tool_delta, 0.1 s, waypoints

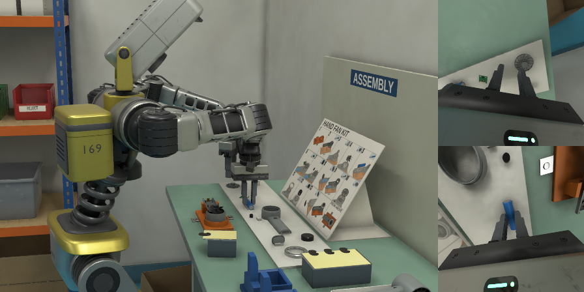R 100 574 1713, -1 100 0, -98 -1 -19, 17. L 45 537 1901, 0 100 0, 38 0 93, 30. Base. Camera 604, 0 23 97, 100 -1 0

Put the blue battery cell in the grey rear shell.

R501502491500500500493 L500500500 B500500500
